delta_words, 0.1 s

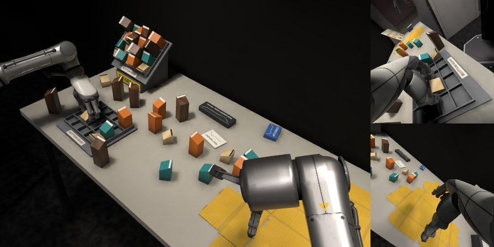R 190 566 390, 0 100 0, 60 0 80, 104, tips 9 -10 133, 25 112 135, 6 113 135, -11 113 131. L -337 781 945, 0 100 -1, -74 1 67, 44, tips 14 -20 134, 26 -80 136, 7 -81 136, -11 -46 62. Base. Camera 830, 3 65 76, 100 -5 0

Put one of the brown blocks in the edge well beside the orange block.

R right 0 tipaway 0m500500500 L left 15 up 31 away 6 ccw 4 open 9t499503500i500495499m500495500r500501506
